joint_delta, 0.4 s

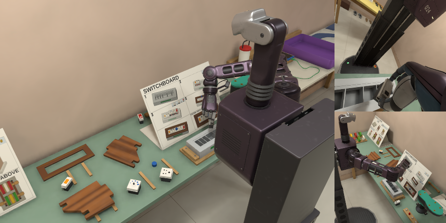R joints 79 54 -96 98 119 -80 -102, 385 -184 924, 1 1 -100, -76 65 0, 26, tips 13 13 104, 13 65 105, 5 38 53, -9 36 47, -18 35 42. Torso joints 702. Base. Camera -311 535 1713, 66 -45 -60, -58 -81 -2

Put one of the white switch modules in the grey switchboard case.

R636329282491545502294485t501513498i501487498m500500500r500500500l500500500 T497 B500500500
